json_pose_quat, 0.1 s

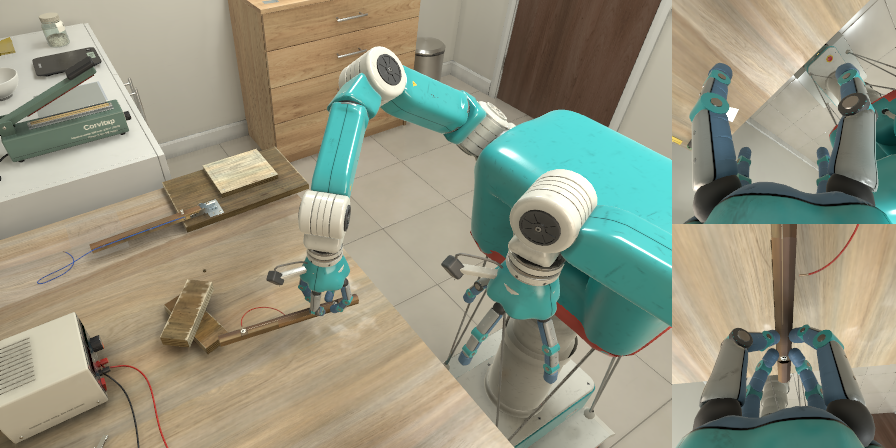R 547 -128 100, 3 0 -100, -80 -61 -2, 19, tips 0 -15 122, 17 0 123, 0 17 123, -17 0 122. L 418 149 255, 0 1 -100, 0 -100 -1, 126, tips 0 73 123, 73 0 123, 0 -73 123, -73 0 123. Camera 805 364 797, -37 -64 -67, -86 51 -1
{"right": {"position": [0.547, -0.128, 0.100], "rotation": [0.006, -0.896, 0.444, -0.014], "gripper": 0.019, "thumb": [0.000, -0.015, 0.122], "index": [0.017, 0.000, 0.123], "middle": [0.000, 0.017, 0.123], "ring": [-0.017, 0.000, 0.122]}, "left": {"position": [0.418, 0.149, 0.255], "rotation": [0.003, -1.000, 0.000, -0.001], "gripper": 0.126, "thumb": [0.000, 0.073, 0.123], "index": [0.073, 0.000, 0.123], "middle": [0.000, -0.073, 0.123], "ring": [-0.073, 0.000, 0.123]}}

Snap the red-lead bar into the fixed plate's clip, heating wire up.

{"right": {"position": [0.544, -0.175, 0.118], "rotation": [0.003, -0.819, 0.574, -0.019], "gripper": 0.004, "thumb": [0.000, 0.011, 0.103], "index": [-0.021, 0.000, 0.091], "middle": [0.000, -0.020, 0.093], "ring": [0.017, 0.000, 0.093]}, "left": {"position": [0.419, 0.149, 0.255]}}
